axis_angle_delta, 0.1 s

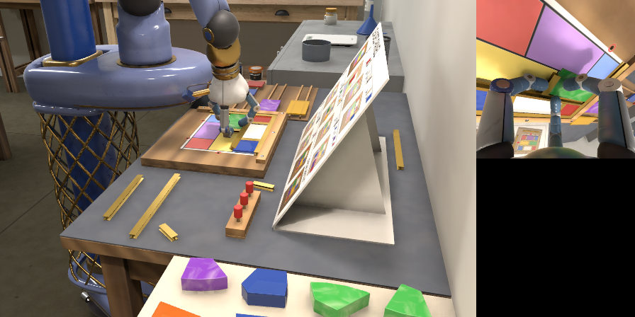R 344 -157 24, 0 28 -96, -1 96 28, 27, tips 0 -21 133, 18 10 133, -19 11 133. Base. Camera 621 -1103 435, -24 86 -45, 97 26 -2

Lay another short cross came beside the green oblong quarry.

position: 0.0 0.4 0.0; rotation: 0.75 0.62 -0.23 0.1; thumb: 0.0 0.0 0.0; index: 0.0 0.0 0.0; middle: 0.1 0.0 0.0
